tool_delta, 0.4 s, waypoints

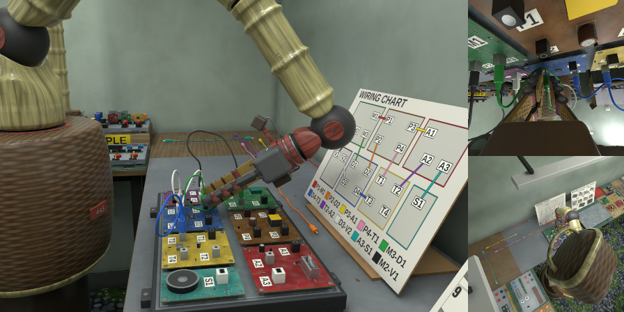R -42 286 740, -82 56 15, -19 -2 -98, 10. Base. Camera 1160, 0 26 97, 100 -1 0

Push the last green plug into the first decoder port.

R492499497500500500490 B500500500
